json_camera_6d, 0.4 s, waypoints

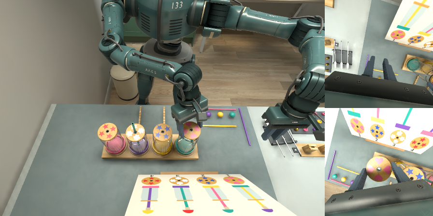R 101 74 576, 15 76 64, -87 41 -28, 69. L 354 92 533, -2 68 74, -100 0 -3, 24. Base. Camera 726, 2 -53 -84
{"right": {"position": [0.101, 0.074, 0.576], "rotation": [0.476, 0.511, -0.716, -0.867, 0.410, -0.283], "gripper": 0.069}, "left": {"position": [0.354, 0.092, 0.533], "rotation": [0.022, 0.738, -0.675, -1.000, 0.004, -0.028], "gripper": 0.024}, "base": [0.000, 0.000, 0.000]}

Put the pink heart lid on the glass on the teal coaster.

{"right": {"position": [0.101, 0.077, 0.578], "rotation": [0.475, 0.510, -0.717, -0.866, 0.414, -0.280], "gripper": 0.057}, "left": {"position": [0.354, 0.092, 0.533], "rotation": [0.022, 0.738, -0.675, -1.000, 0.003, -0.028], "gripper": 0.024}, "base": [0.000, 0.000, 0.000]}
